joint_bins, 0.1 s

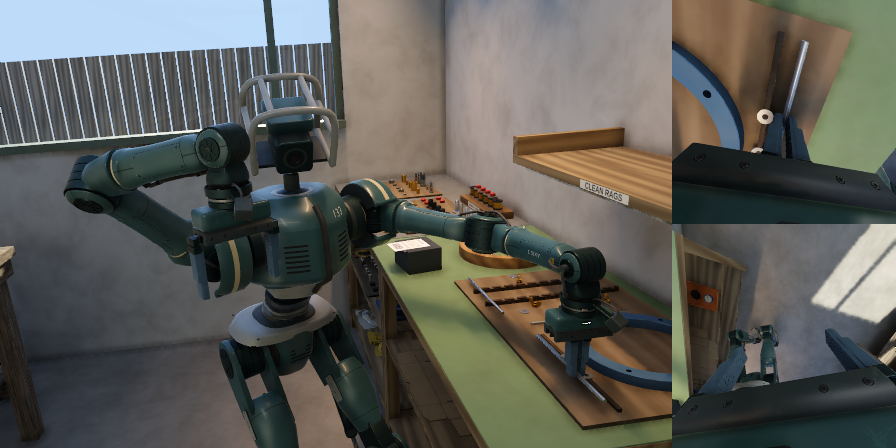R joints -14 133 38 94 -47 101 -152, 386 -324 313, 0 0 -100, 0 -100 0, 110. L joints 86 20 -77 42 -101 94 -8, 638 222 41, 1 -1 -100, -49 -87 0, 7. Torso joints 318. Base. Camera 1114 -654 623, -78 56 -28, 60 80 -7

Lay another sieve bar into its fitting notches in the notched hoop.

128 127 128 128 128 128 128 255 128 127 128 127 128 128 128 0 128 111 137 128
